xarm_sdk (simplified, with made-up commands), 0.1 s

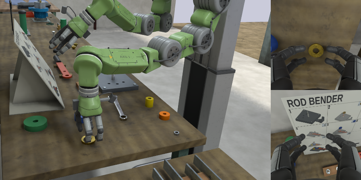R 642 8 1122, 71 -13 -69, -18 -98 0, 56, tips 18 -36 146, 18 36 146, -18 36 146, -18 -36 146. L 604 338 912, 0 0 -100, -2 100 0, 49, tips 18 33 132, 18 -33 132, -18 -33 132, -18 32 132. Base. Camera 821 1112 1424, -40 -83 -39, -91 41 7
right.set_servo_cartesian([642.2, 8.4, 1122.4, 180.0, -46.5, -10.1])
right.set_gripper_position(379)
right.move_thumb(18.4, -36.0, 146.3)
right.move_index(18.4, 36.2, 146.4)
right.move_middle(-18.4, 36.2, 146.4)
right.move_ring(-18.4, -36.2, 146.4)
left.set_servo_cartesian([604.5, 338.5, 911.8, -179.9, 0.0, -178.9])
left.set_gripper_position(331)
left.move_thumb(18.4, 32.6, 131.7)
left.move_index(18.4, -32.5, 131.7)
left.move_middle(-18.4, -32.5, 131.7)
left.move_ring(-18.4, 32.5, 131.7)
base.move(0.0, 0.0, 0.0)

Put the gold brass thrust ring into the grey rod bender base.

right.set_servo_cartesian([642.1, 8.2, 1122.4, 179.9, -46.5, -10.1])
right.set_gripper_position(380)
right.move_thumb(18.4, -36.1, 146.2)
right.move_index(18.4, 35.7, 146.5)
right.move_middle(-18.4, 35.7, 146.5)
right.move_ring(-18.4, -35.7, 146.5)
left.set_servo_cartesian([604.0, 338.3, 904.8, -180.0, 0.3, -178.9])
left.set_gripper_position(329)
left.move_thumb(18.4, 32.7, 131.6)
left.move_index(18.4, -31.8, 131.5)
left.move_middle(-18.4, -31.8, 131.5)
left.move_ring(-18.4, 31.8, 131.5)
